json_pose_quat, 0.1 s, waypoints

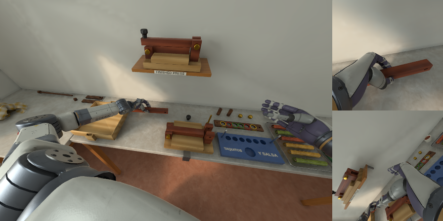R 521 -162 368, 26 96 -10, 92 -27 -27, 96, tips 15 -12 123, 21 106 124, 4 106 125, -13 107 122, -28 104 102. L 590 406 55, 33 -44 -84, -90 -42 -13, 24, tips 15 -26 124, 23 -65 126, 7 -66 125, -10 -41 57, -22 -42 52. Base. Head 26 46. Camera 124 36 634, 63 30 -71, 43 -90 0
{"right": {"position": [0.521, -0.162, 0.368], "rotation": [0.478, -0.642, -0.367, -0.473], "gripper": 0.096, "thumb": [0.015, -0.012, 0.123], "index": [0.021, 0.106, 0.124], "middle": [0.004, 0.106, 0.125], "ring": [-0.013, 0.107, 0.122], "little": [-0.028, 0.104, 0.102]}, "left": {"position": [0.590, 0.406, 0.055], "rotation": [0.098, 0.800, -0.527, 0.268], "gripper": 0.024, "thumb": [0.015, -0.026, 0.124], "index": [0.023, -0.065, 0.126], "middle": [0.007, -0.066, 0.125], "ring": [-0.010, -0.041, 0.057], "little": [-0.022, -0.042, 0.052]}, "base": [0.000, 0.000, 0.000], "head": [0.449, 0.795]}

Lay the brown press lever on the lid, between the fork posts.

{"right": {"position": [0.521, -0.162, 0.367], "rotation": [0.478, -0.642, -0.368, -0.473]}, "left": {"position": [0.585, 0.385, 0.094], "rotation": [0.096, 0.800, -0.528, 0.268], "gripper": 0.010, "thumb": [0.019, -0.058, 0.111], "index": [0.021, -0.047, 0.119], "middle": [0.006, -0.051, 0.119], "ring": [-0.010, -0.042, 0.056], "little": [-0.021, -0.042, 0.051]}, "base": [0.000, -0.001, 0.000]}
